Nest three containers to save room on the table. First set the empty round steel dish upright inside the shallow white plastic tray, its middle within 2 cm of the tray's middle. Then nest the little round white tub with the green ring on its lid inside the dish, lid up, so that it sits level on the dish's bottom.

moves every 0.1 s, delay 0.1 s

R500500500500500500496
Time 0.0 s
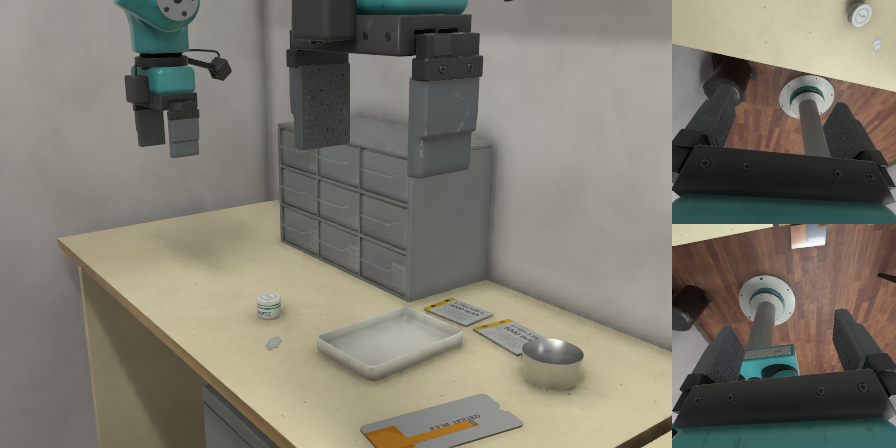C518 R503524355500600500561500421094 L437549499500600500561500421094

R503504505
R508511513501500498500
R515520523502499497500
R521526532504499496500
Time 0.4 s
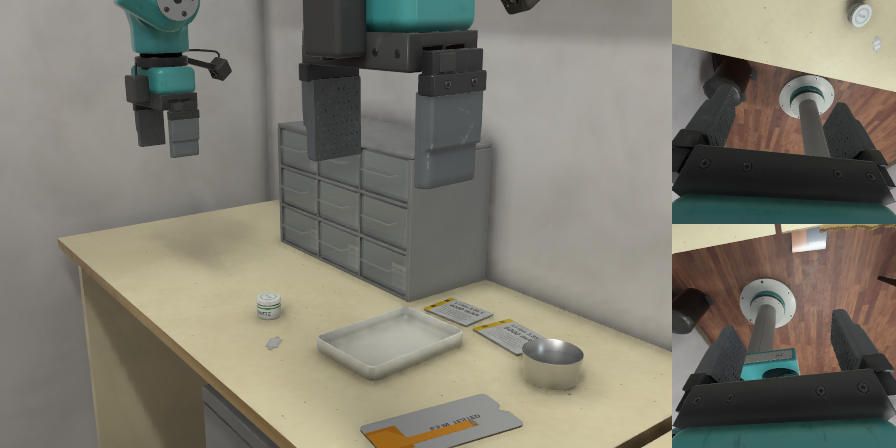C518 R507528360503600502561500421090 L437549499500600500561500421094

R524531538504499496500
R525532539504499495500
R525533539504499495500
R525532538504498495500
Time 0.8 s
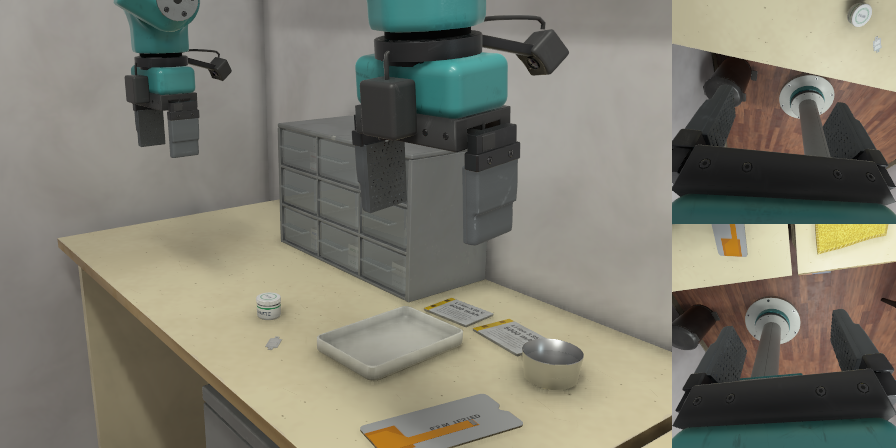C518 R517542377509599507562500422090 L437549499500600500561500421094

R525533539504498495500
R525532539505499495500
R526532539505499495500
R525531538504499495500
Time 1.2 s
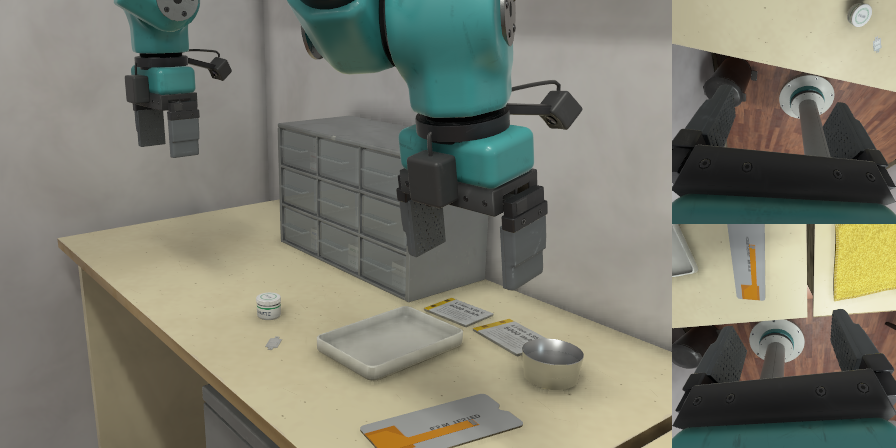C518 R528556394515598513564501423090 L437549499500600500561500421094

R525533539504499495500
R526533540504499495500
R526532539504499495500
R525531539505498495500
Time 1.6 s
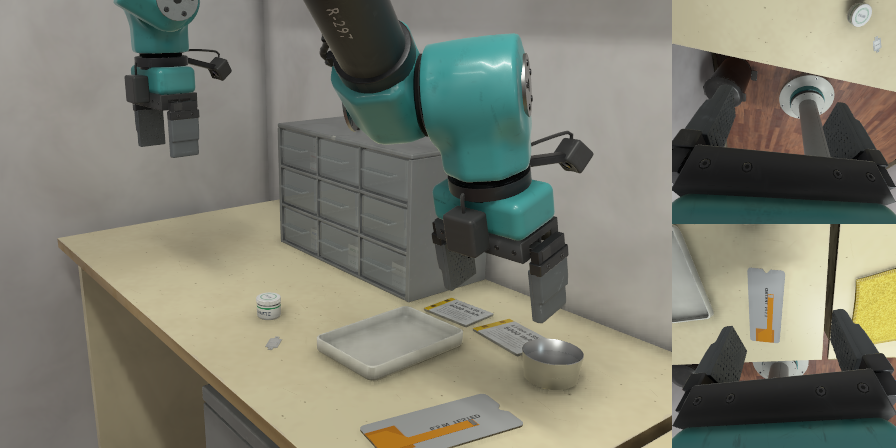C518 R539570411521596519566500424090 L437549499500600500561500421094

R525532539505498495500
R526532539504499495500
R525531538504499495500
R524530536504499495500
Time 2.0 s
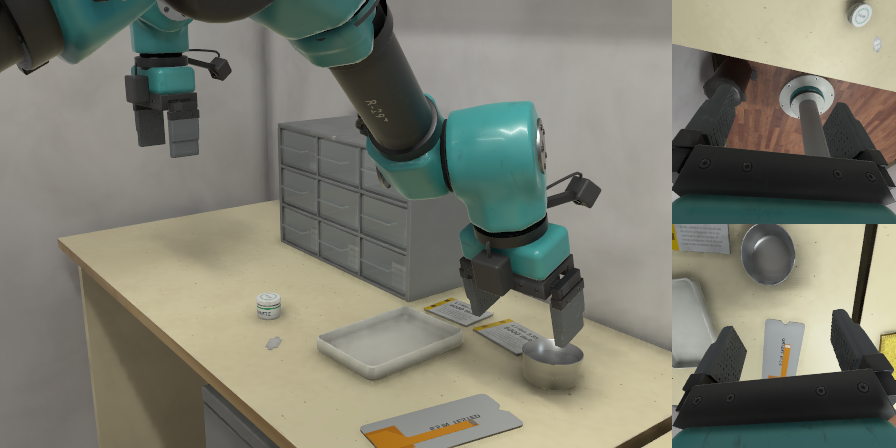C518 R549584428527593525567501426090 L437549499500600500561500421094

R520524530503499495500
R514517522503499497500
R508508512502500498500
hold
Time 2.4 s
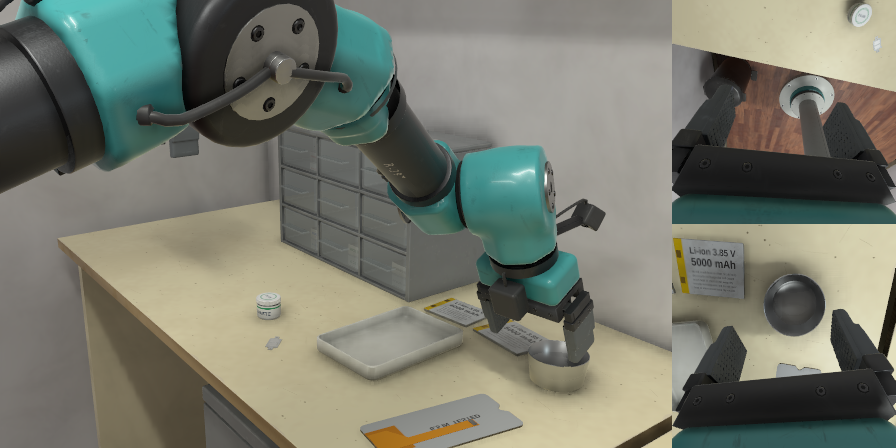C518 R556592437530591528568500427090 L437549499500600500561500421094

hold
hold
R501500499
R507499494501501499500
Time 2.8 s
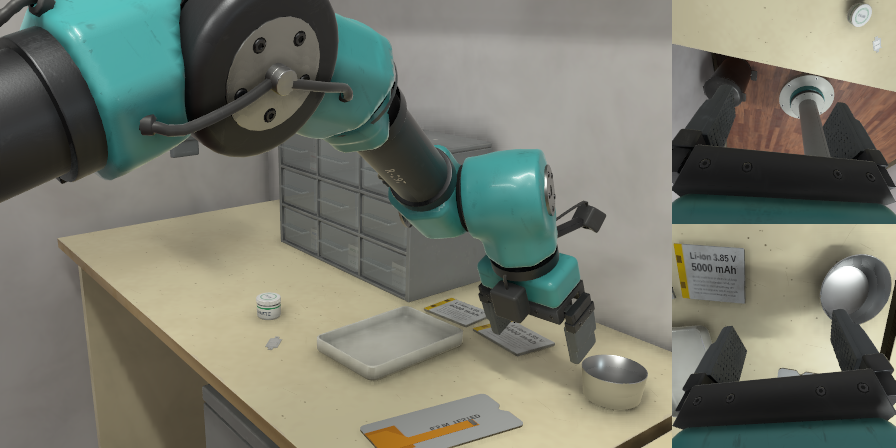C518 R556592437531591529568500427090 L437549499500600500561500421094

R514498488502503497500
R521497482503504496500
R524496479503505496500
R520497482503504497500
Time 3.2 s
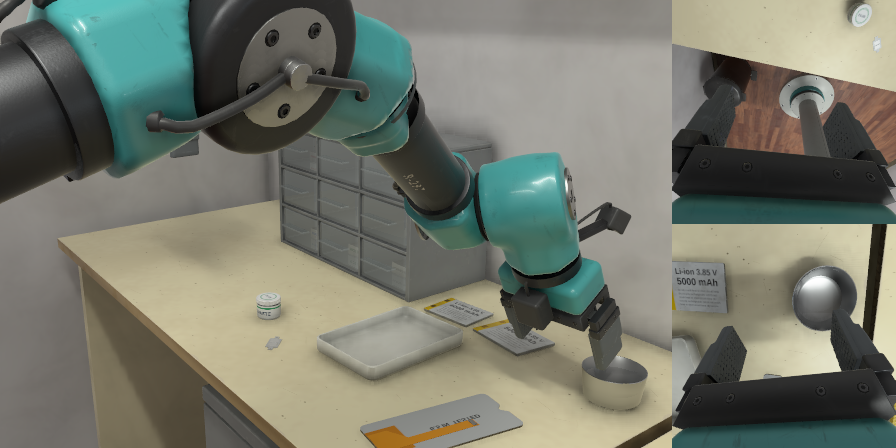C518 R564591430537588530564500423090 L437549499500600500561500421094

R514498488502503498500
R507499494
R503499498501501499500
hold
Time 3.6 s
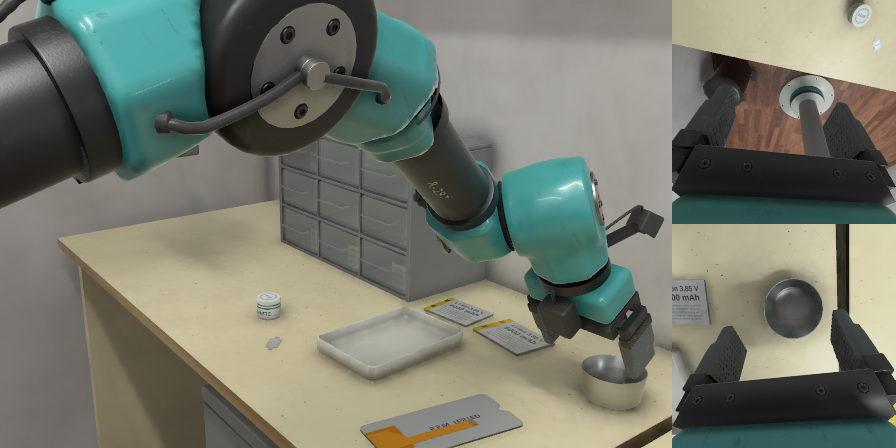C518 R568590427540587531561500421090 L437549499500600500561500421094

R500500500500500500500
hold
hold
R507506500500500500497
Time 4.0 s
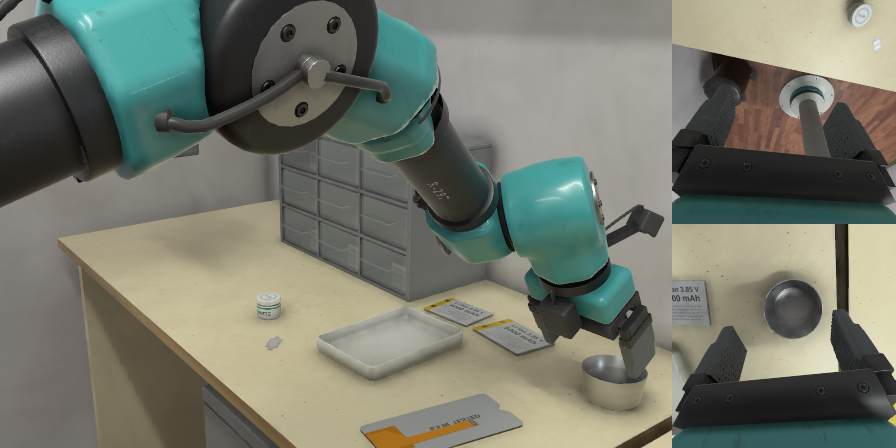C518 R568590427540587531561500421090 L437549499500600500561500421094

R514512501500500500497
R515517503
R513517505
R510516505
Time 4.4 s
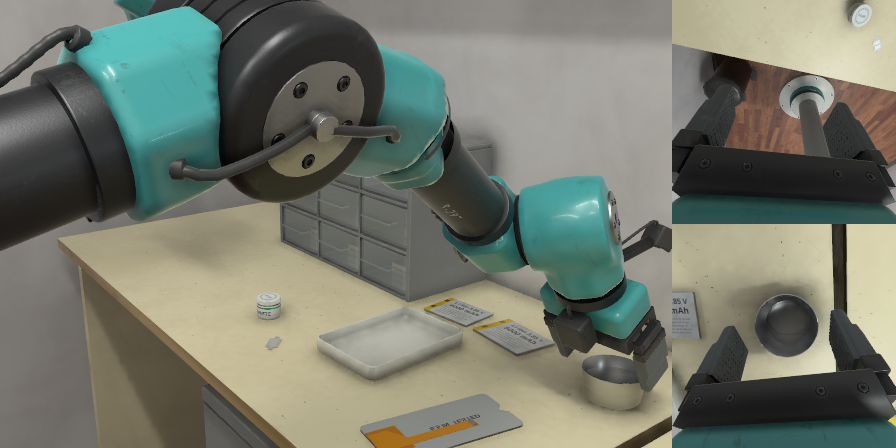C518 R574596428539587531561500421087 L437549499500600500561500421094

R507514505
R503507503
R501503501
hold
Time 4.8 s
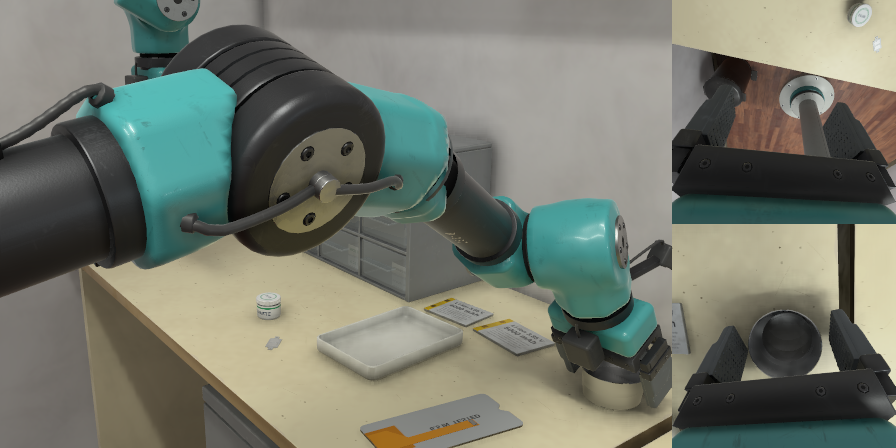C518 R575600429540587531561500421087 L437549499500600500561500421094

R500500501500500500476
hold
R500500500
hold
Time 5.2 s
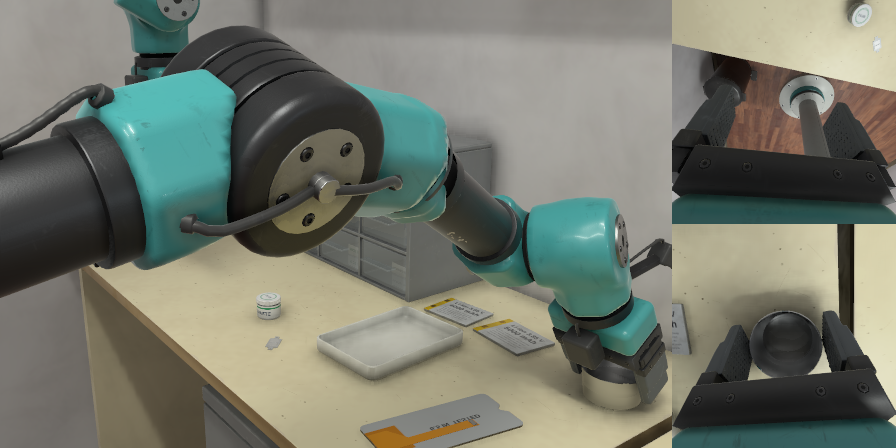C518 R575600430540587531561500421067 L437549499500600500561500421094

R500500500500500500493
hold
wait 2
R496491500
R490480501
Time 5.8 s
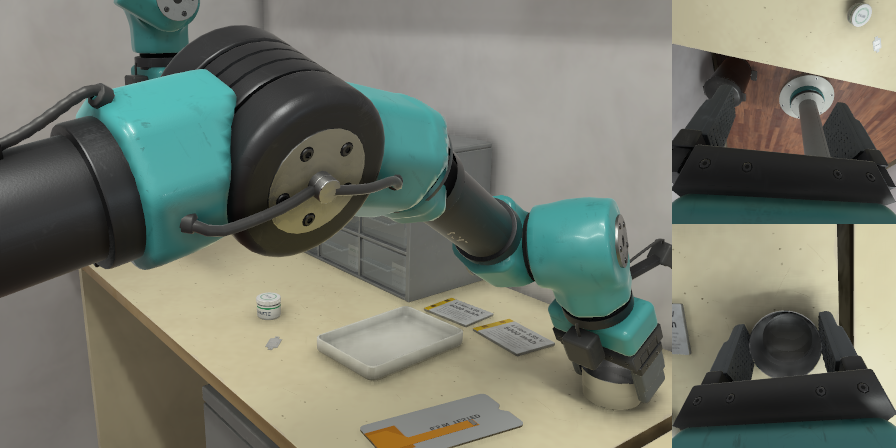C518 R575599430539587531561500421067 L437549499500600500561500421094

R479472505500499500500
R469474510500498501500
R461482516500498500500
R456493521500498500500
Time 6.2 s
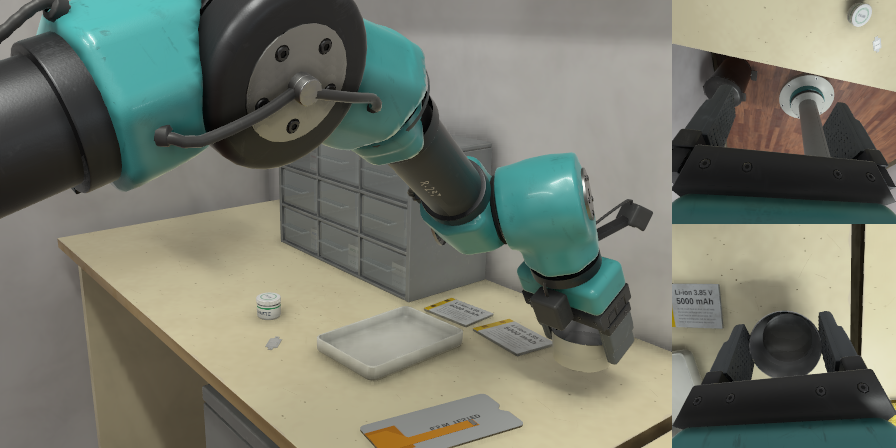C518 R562588434539586532563500422067 L437549499500600500561500421094

R454501524
R454502524500498501500
R454503525
R455502524500498500500
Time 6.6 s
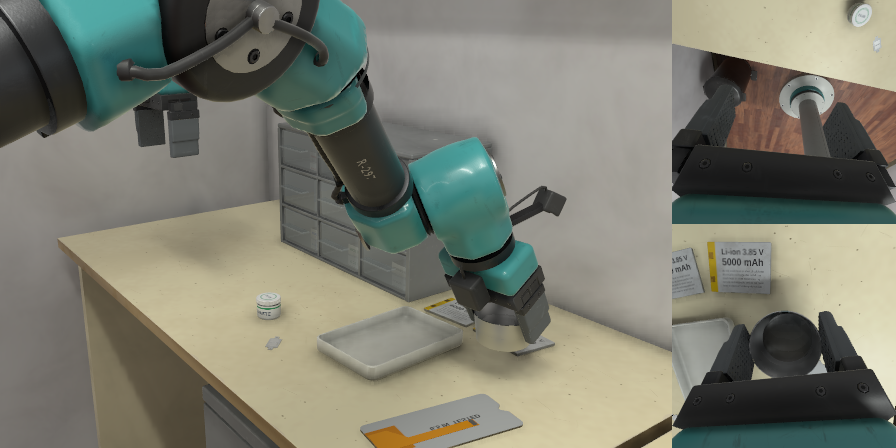C518 R542589444538587532565500424067 L437549499500600500561500421094

R454502524500498500500
R454502524500498500500
R457503522
R461503520500499500500
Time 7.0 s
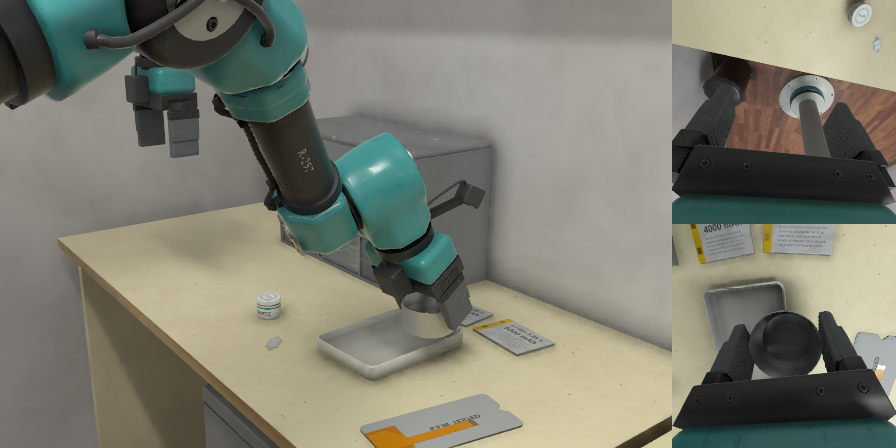C518 R523590454537587533567500425067 L437549499500600500561500421094

R470501515500498500500
R481500510
R491501505
R497501502
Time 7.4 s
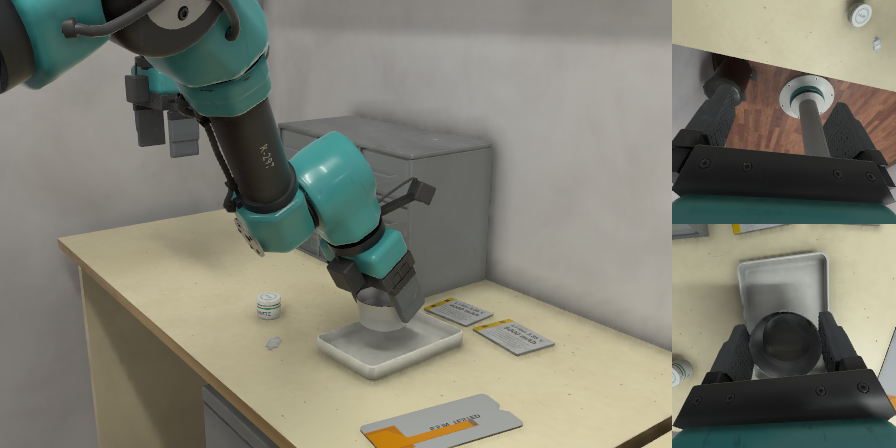C518 R513591459537587534568500427067 L437549499500600500561500421094

hold
hold
R505507503
R509513506
R508516505
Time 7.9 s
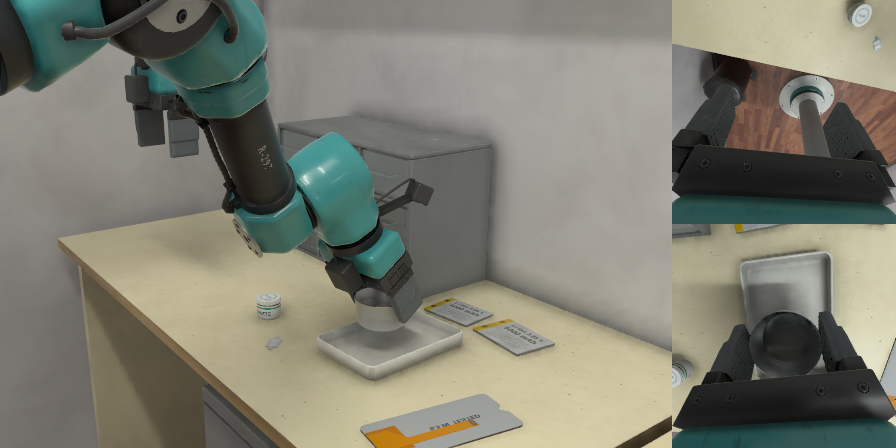C518 R515593460537587534568500427067 L437549499500600500561500421094

R505513503
R503512501
R501511501
hold
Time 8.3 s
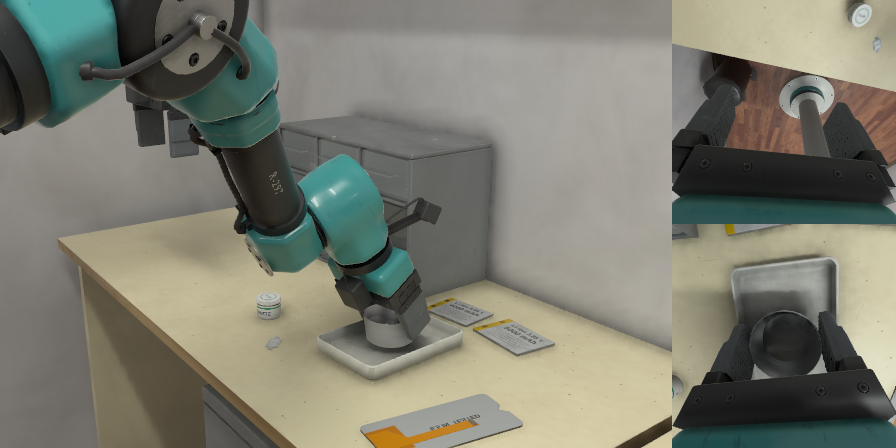C518 R517598461537587534568500427067 L437549499500600500561500421094

R500502500
hold
hold
R500501500500500500510
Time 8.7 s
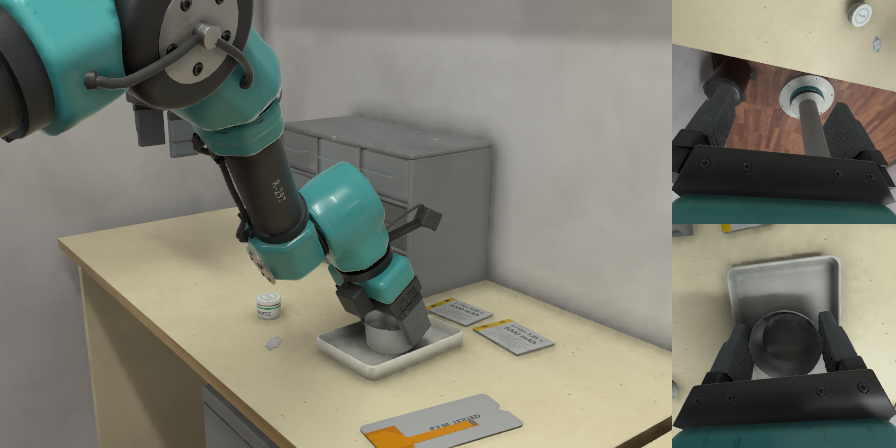C518 R517599461537587534568500427067 L437549499500600500561500421094

R500501500500500500509
hold
hold
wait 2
R496489497
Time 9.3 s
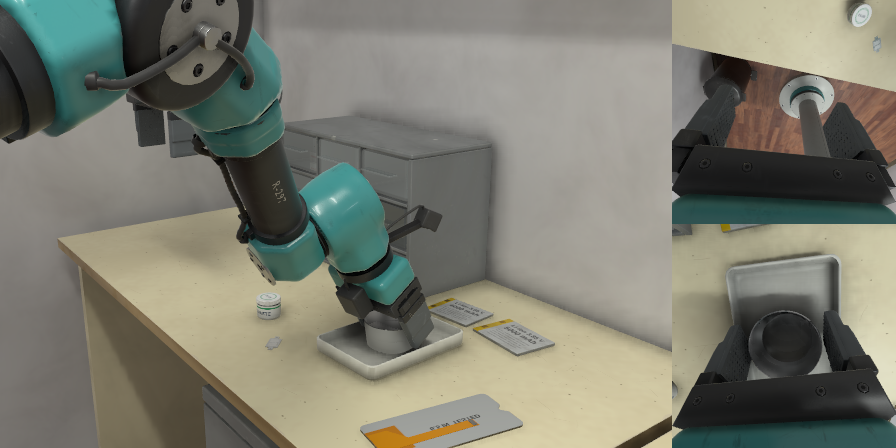C518 R517599461537587534568500427076 L437549499500600500561500421094

R490478494500500500480
R478471499500498500500
R466475507501495500500
R457485518501493499500
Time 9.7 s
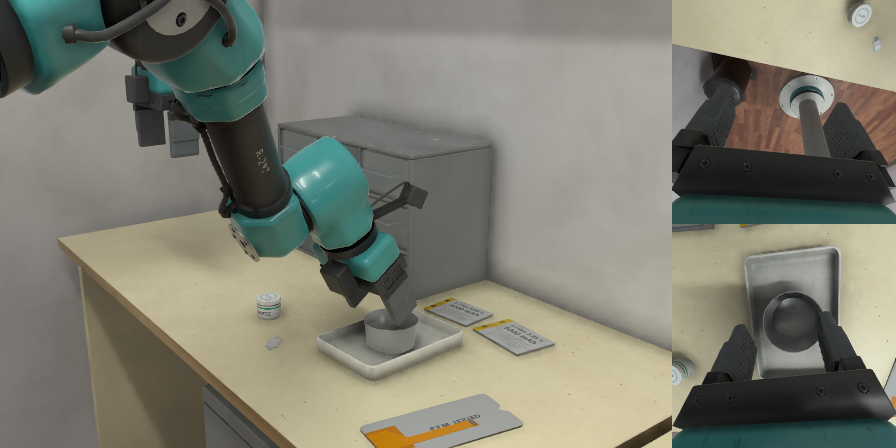C518 R507589462536586536571500429057 L437549499500600500561500421094

R456499526501492499500
R453506531501491499500
R453505531501491499500
R455505530502491499500
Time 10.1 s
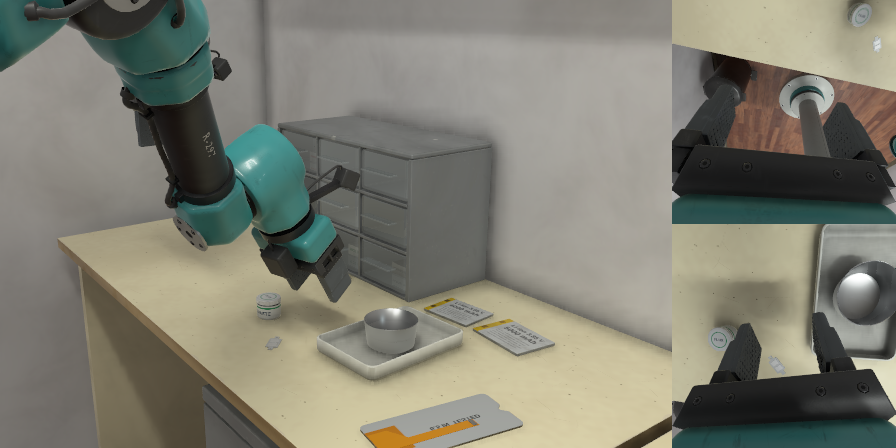C518 R487589474532585541579500438056 L437549499500600500561500421094

R459505528502492500500
R468504522501494500500
R478503515501496499500
R491501506
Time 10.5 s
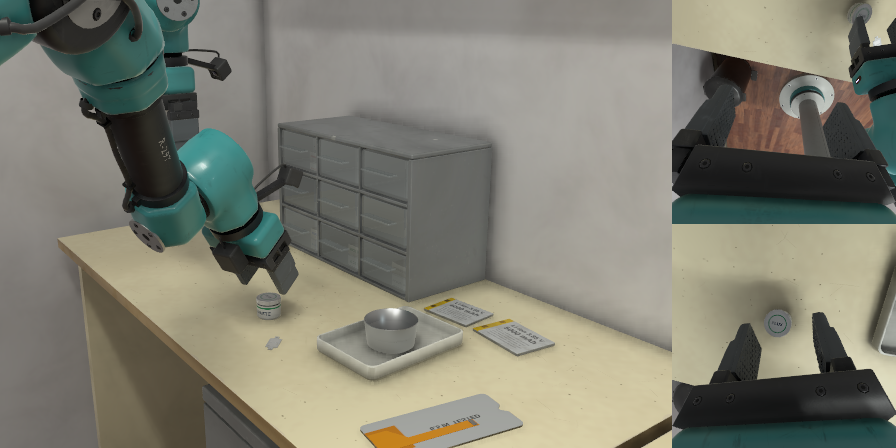C518 R473591483529584546584500446056 L437549499500600500561500421094

R496501502500499500500
hold
hold
R506506505500500500493
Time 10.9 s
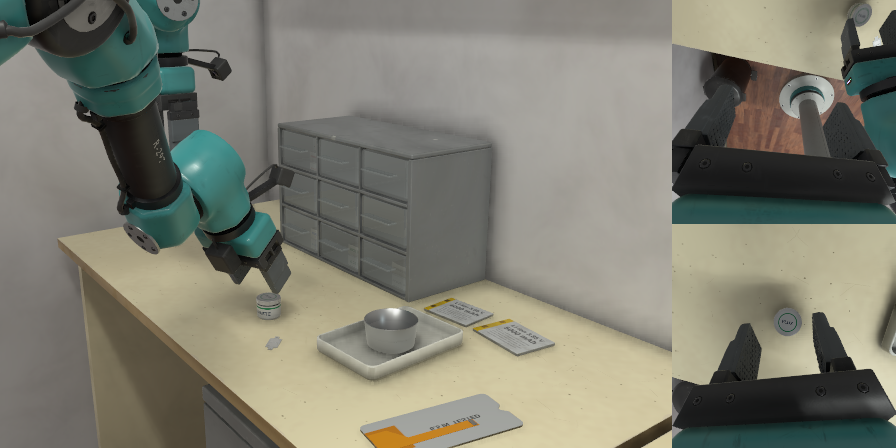C518 R472591484529584546585500447056 L437549499500600500561500421094

R510512510
R509514510
R506511509
R503507505
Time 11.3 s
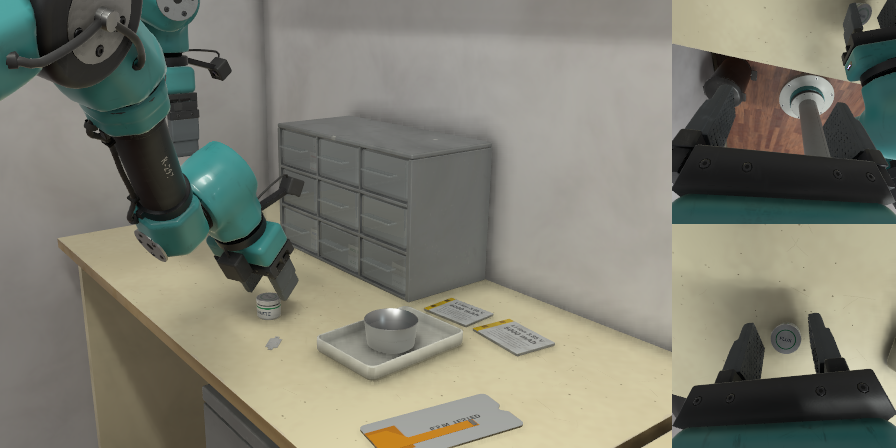C518 R476596488529584546585500447049 L437549499500600500561500421094

hold
hold
R500499500500500500482
hold
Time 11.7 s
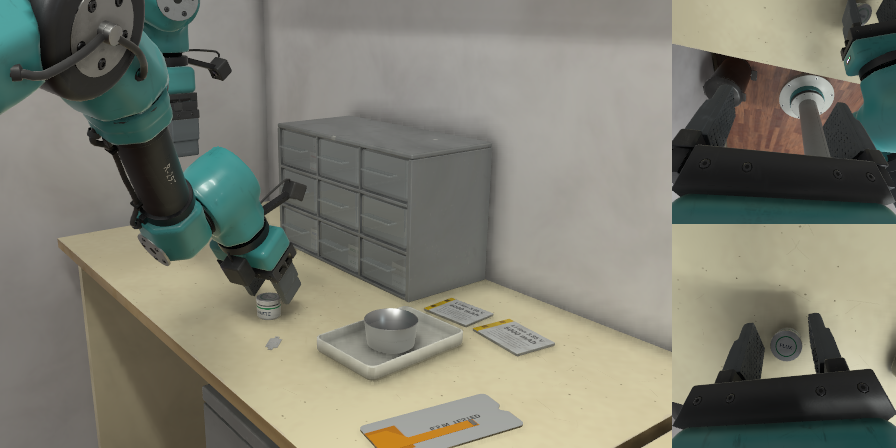C518 R476597488529584546585500447048 L437549499500600500561500421094

hold
hold
hold
hold
R501488500500501500495
